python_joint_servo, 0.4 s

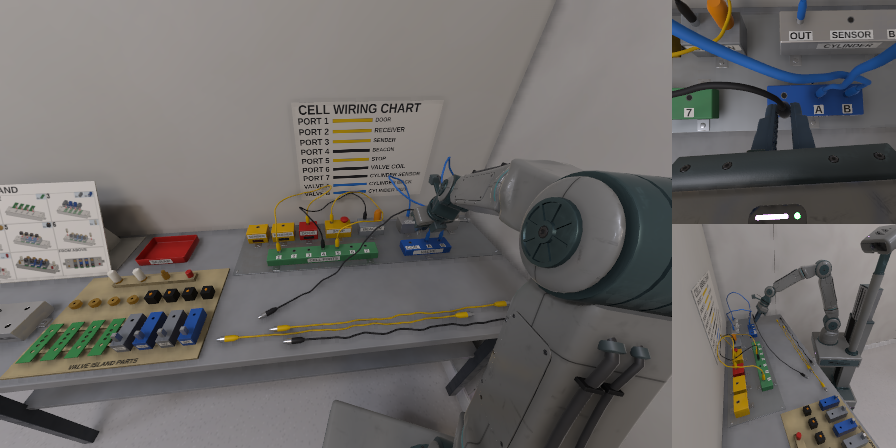R joints 4 13 6 106 14 30 -32, 619 49 138, 51 16 -85, 39 -92 6, 13. Torso joints 373. Base. Head 14 37. Camera 8 171 579, 77 20 -61, 25 -97 0
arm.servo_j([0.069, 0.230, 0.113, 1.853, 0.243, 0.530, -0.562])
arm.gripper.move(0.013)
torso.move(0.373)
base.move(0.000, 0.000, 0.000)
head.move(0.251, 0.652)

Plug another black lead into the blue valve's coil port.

arm.servo_j([0.097, 0.338, 0.161, 1.874, 0.356, 0.350, -0.610])
arm.gripper.move(0.000)
head.move(0.250, 0.653)
